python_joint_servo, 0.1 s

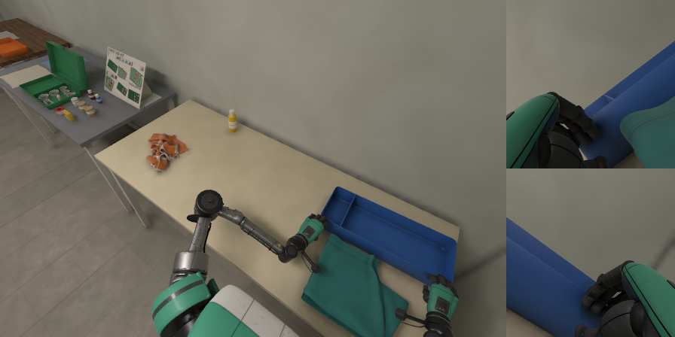R joints -67 143 75 67 -38 -4 136, 838 -136 863, 63 31 -71, 64 31 71, 21, tips 15 29 125, 21 65 126, 4 65 125, -13 65 122, -28 67 110. L joints 128 57 -120 121 3 -73 107, 671 223 853, 69 15 -71, -69 -16 -70, 21, tips 15 -29 125, 21 -64 126, 4 -65 125, -12 -65 122, -27 -67 109. Torso joints 90. Base. Camera 159 -49 1761, 36 57 -74, 85 -52 1
right.servo_j([-1.161, 2.493, 1.312, 1.178, -0.660, -0.077, 2.369])
right.gripper.move(0.021)
right.move_thumb(0.015, 0.029, 0.125)
right.move_index(0.021, 0.065, 0.126)
right.move_middle(0.004, 0.065, 0.125)
right.move_ring(-0.013, 0.065, 0.122)
right.move_little(-0.028, 0.067, 0.110)
left.servo_j([2.229, 0.988, -2.099, 2.107, 0.061, -1.268, 1.864])
left.gripper.move(0.021)
left.move_thumb(0.015, -0.029, 0.125)
left.move_index(0.021, -0.064, 0.126)
left.move_middle(0.004, -0.065, 0.125)
left.move_ring(-0.012, -0.065, 0.122)
left.move_little(-0.027, -0.067, 0.109)
torso.move(0.090)
base.move(0.000, 0.000, 0.000)

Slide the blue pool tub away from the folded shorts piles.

right.servo_j([-1.155, 2.506, 1.304, 1.160, -0.729, -0.074, 2.446])
right.move_middle(0.004, 0.066, 0.126)
left.servo_j([2.230, 0.977, -2.093, 2.072, 0.068, -1.244, 1.861])
left.move_thumb(0.015, -0.028, 0.125)
left.move_index(0.021, -0.065, 0.126)
left.move_middle(0.004, -0.065, 0.126)
torso.move(0.088)
